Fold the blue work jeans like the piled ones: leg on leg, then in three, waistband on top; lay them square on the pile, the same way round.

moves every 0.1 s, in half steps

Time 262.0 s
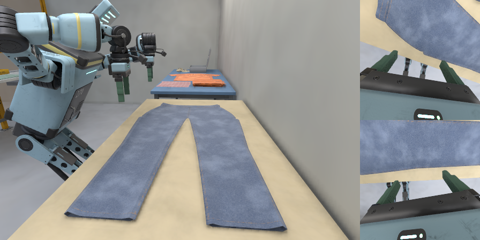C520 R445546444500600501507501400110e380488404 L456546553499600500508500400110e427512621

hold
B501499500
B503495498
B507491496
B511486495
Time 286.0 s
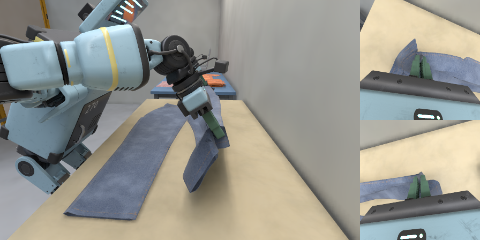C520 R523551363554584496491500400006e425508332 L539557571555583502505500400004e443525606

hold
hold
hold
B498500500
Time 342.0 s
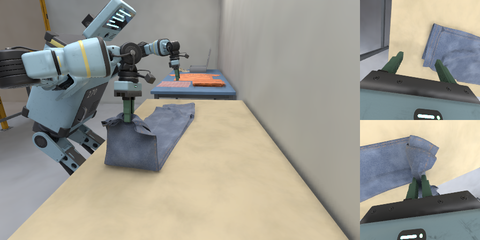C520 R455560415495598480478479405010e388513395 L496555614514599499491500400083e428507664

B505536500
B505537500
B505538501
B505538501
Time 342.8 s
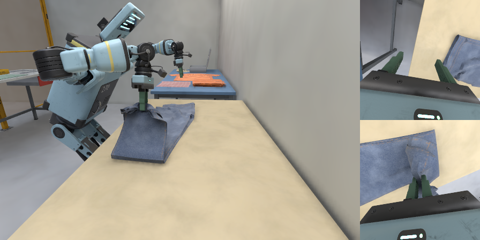C520 R462560447495598480478479405010e395513427 L503555646514599499491500400083e435507696

B504532500
B504530500
B504527500
B503523500
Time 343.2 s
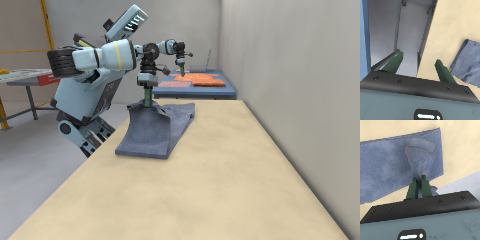C520 R465559460495598480478479405010e398513440 L506555659514599499491500400083e438507708

B502519500
B502516500
B502512500
B501508500
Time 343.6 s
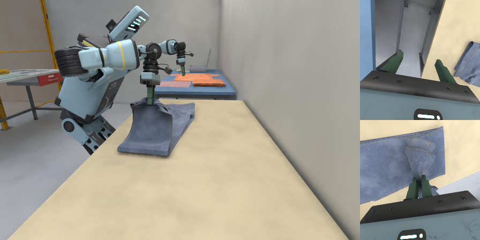C520 R466559466495598480478479405010e399513447 L507555665514599499491500400083e439507715

hold
hold
hold
hold
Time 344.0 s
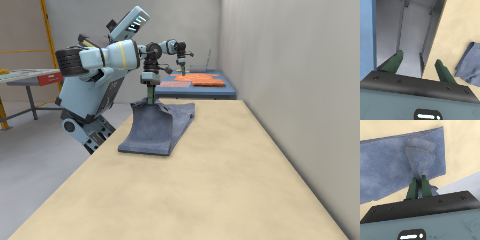C520 R466560467495598480478479405010e399513447 L507555666514599499491500400083e439507716

hold
hold
hold
hold
hold
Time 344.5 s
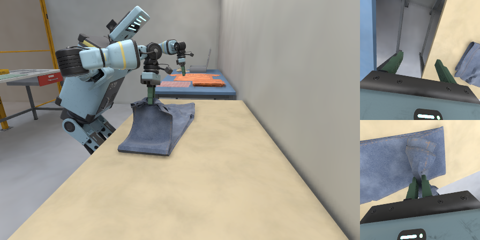C520 R466560467495598480478479405010e399513447 L507555666514599499491500400083e439507716

R503504510494500501500
R504510519488500502500
R505514525483498504500
R507516527483498504500
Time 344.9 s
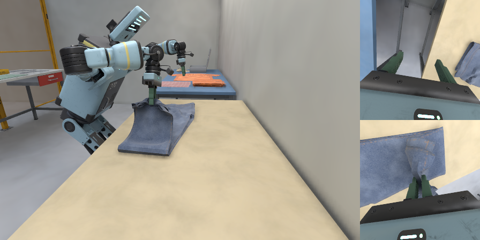C520 R467561470494596474478473406010e404511449 L507555667514599499491500400083e439507716

R506520531481500504500
R506522533479500503500
R508526533475498505500
R508528533475498505500e562472540
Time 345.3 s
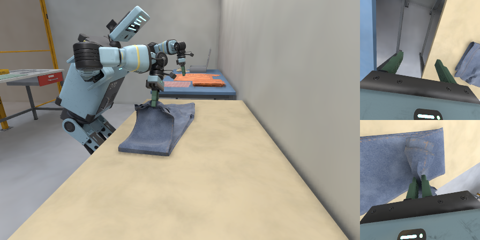C520 R469566477491590457480456412010e414508454 L507555667514599499491500400083e439507716

R508530533475498507500e565464548
R506530533475498505500e566468555
R506532533477500505500e564484552
R506534531479500503500
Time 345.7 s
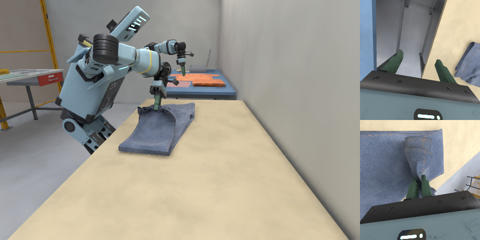C520 R470572484488581443483442421010e428502465 L507555667514599499491500400083e439507716

R506536529483498504500
R507536527486498502500
R507538525486498502500e544528534
R505538523488498502500e540530533
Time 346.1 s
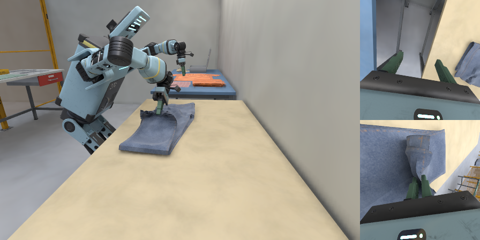C520 R472581490487572432486430430009e439505474 L507555667514599499491500400083e439507716

R505536521490500503500e536528533
R506532519490500503500
R504528515490498501500e525530523
R502524512492498501500e518536514
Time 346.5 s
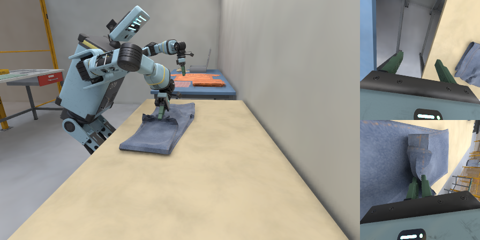C520 R473588494486566426488425436009e446511480 L507555667514599499491500400083e439507716

R501514508e509528505
hold
hold
R500500500
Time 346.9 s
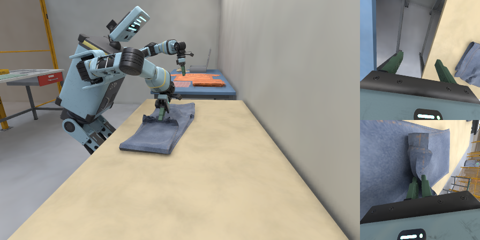C520 R473590495486564425488424437009e447515481 L507555667514599499491500400083e439507716

hold
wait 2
R500498500500500500514
R500498500504500499504
R500496500508500499507
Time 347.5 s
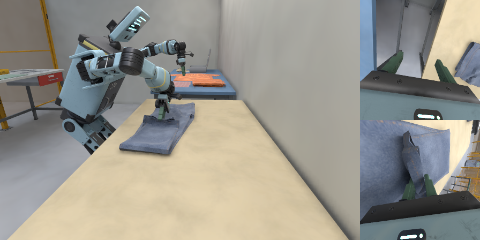C520 R473590495486565425488424436023e446514480 L507555667514599499491500400083e439507716

R500496500510500499500
R500496500510500497523
R500496498512500498500
R500498498512500498508
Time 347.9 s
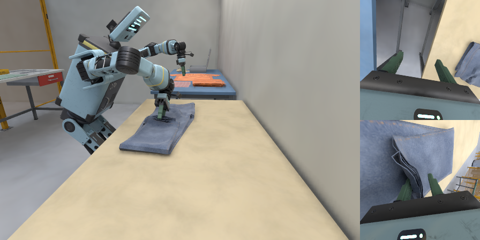C520 R473589495487570430487429431041e443513476 L507555667514599499491500400083e439507716

R500500498516500498500
R500502498521500497505
R500502498525500495500
R498504498529500496505
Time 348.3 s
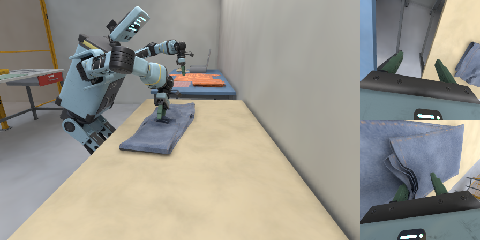C520 R473590495489581442485441420053e438513470 L507555667514599499491500400083e439507716

R499506496529500496500
R501508494529500494505
R500508496529500494500
R499508496529500496505
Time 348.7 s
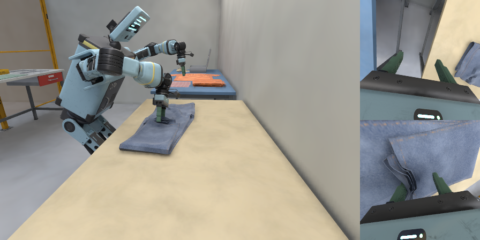C520 R473591494493592461483461410064e429514462 L507555667514599499491500400083e439507716

R500508496529500496500
R500510498529500496500
R500510500527500495500e459524471
R501510504525500495500e466520478
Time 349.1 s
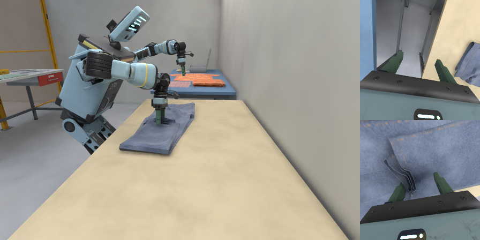C520 R473593493496598481482481404069e420518455 L507555667514599499491500400083e439507716

R503512510523500495500e476514485
R502512518521500497500
R501508522514500498500
R505502527508500499500
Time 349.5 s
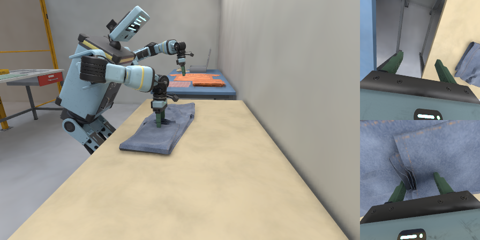C520 R474595496499600496481496402069e416520453 L507555667514599499491500400083e439507716

R504500531506500499500
R505500537
R505500539504500500500
R505500541504500500500
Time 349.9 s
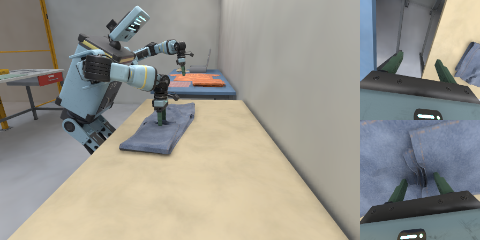C520 R475595503500600499481499402069e420519455 L507555667514599499491500400083e439507716

R505500541504500499500
R505500543504500499500
R503500537504500499500e519508510
R504502533504500500500e517508510
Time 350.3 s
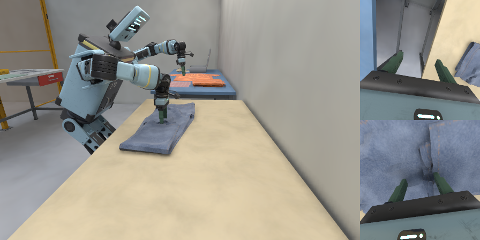C520 R476595513501600502481502402069e425519458 L507555667514599499491500400083e439507716

R503502525504500500500
R502498518504500499505
R499492510504500499500
R496484503502498498505
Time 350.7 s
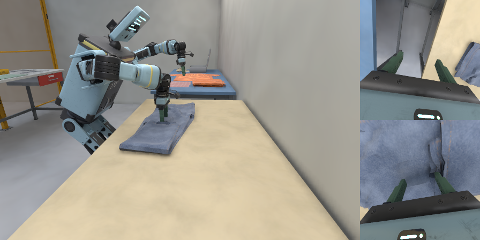C520 R477595517501600505481505402074e427519459 L507555667514599499491500400083e439507716

R492468497502498500500
R489454495502498500507
R485446492502496500500
R481444488502496500509
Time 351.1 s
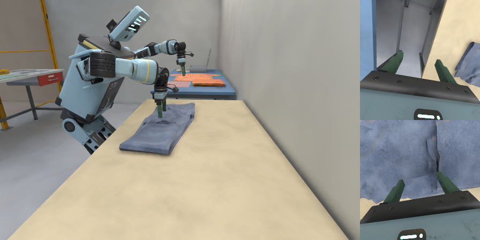C520 R474586516501600507483507402084e423516457 L507555667514599499491500400083e439507716

R476442479500496500500
R471440470500494500508e456490478
R465438461500492500500e445496473
R458436452500492500509e437500472
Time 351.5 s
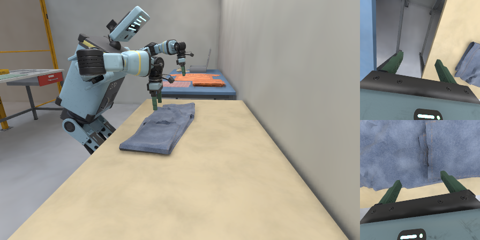C520 R469574511501600507487507401101e413513452 L507555667514599499491500400083e439507716

R452430446498494502500e431502471
R452432446498494502500
R470458464
R490486487
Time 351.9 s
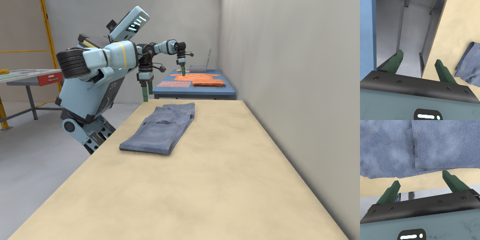C520 R459560500501600507492507401110e400514447 L507555667514599499491500400083e439507716

hold
hold
hold
B500498500
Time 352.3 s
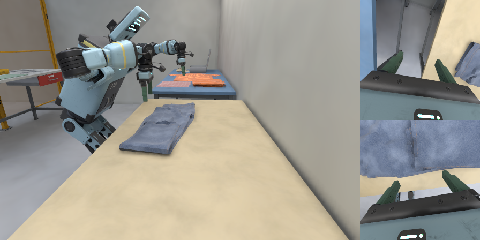C520 R459560500501600507492507401110e400514448 L507555667514599499491500400083e439507716

B500496500
B500493500
B500490500
B499487500
